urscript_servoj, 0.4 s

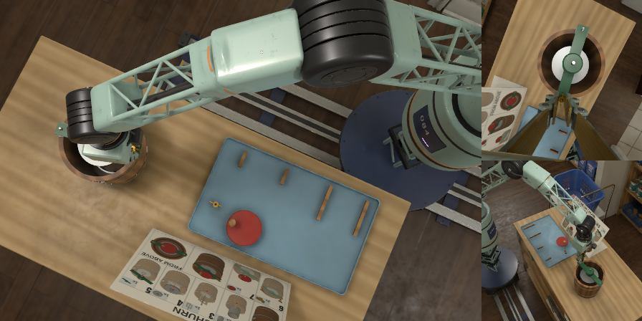R joints 14 46 82 0 53 -165, 898 -219 254, 0 0 -100, -49 -87 0, 15. Torso joints 215. Base. Camera 738 70 1506, -6 -13 -99, -93 37 1
servoj([0.2475, 0.7986, 1.4306, 0.0007, 0.9167, -2.8761])
rq_move(234)
set_torso([0.215])
set_base([0.000, 0.000, 0.0000])

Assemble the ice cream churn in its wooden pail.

servoj([0.2487, 0.8107, 1.4391, 0.0009, 0.8946, -2.8775])
rq_move(255)
set_base([0.000, 0.000, 0.0001])
